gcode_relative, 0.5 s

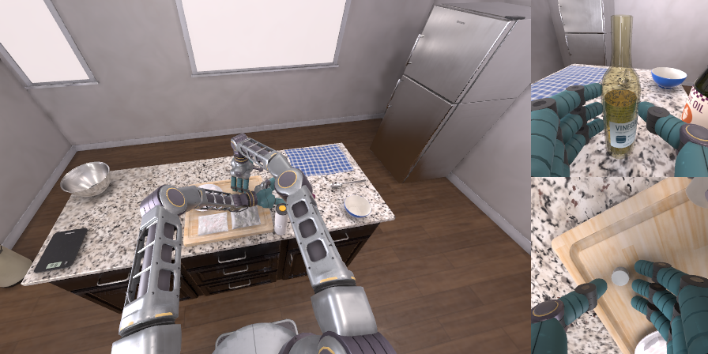R 956 -50 978, 9 1 -100, -91 41 -8, 44, tips 0 -37 232, 37 39 235, 0 35 234, -37 35 234. L 812 -313 1030, 22 -96 -18, -97 -23 0, 60, tips 0 46 232, 37 -41 234, 0 -42 234, -37 -41 234. Camera 59 -16 1972, 68 -13 -72, -19 -98 0

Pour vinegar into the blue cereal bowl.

T1 G91 G1 X-4.4 Y-7.9 Z82.7 A0.5 B-3.1 C-3.1 S45.1
T1 M100 (thumb) 0.0 -1.7 0.3
T1 M100 (index) 0.0 -3.3 -1.6
T1 M100 (middle) 0.0 1.6 0.0
T1 M100 (ring) 0.0 2.4 0.2
T2 G91 G1 X0.0 Y-0.4 Z0.0 A0.0 B0.0 C0.0 S45.5
